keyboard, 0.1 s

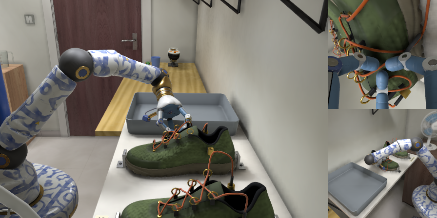R 47 407 794, 25 53 -81, 83 32 46, 12, tips 0 -14 133, 12 7 133, -12 7 133. Base. Camera 1567, 0 37 93, 100 -1 0

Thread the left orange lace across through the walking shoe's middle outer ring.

> f1 s1 x1
